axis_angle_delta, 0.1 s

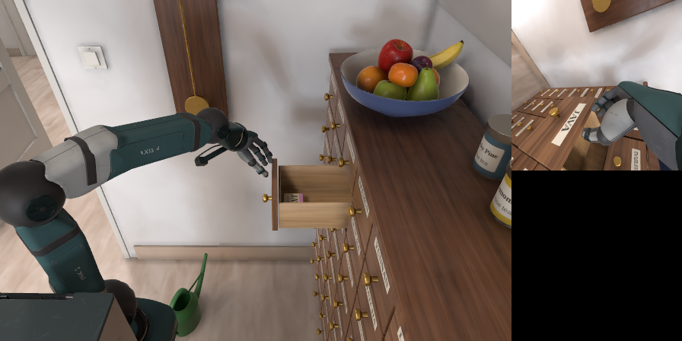R 408 -324 145, -8 -54 -84, 100 -6 -6, 37, tips 15 21 124, 22 72 126, 4 72 125. Camera -342 -355 752, 77 6 -64, 4 -100 -4

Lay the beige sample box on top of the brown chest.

position: -0.3 -3.5 0.5; rotation: 0.54 -0.20 -0.82 17.1; gripper: 3.7; thumb: 0.1 -0.1 0.0; index: 0.0 0.0 0.0; middle: 0.1 0.1 -0.1
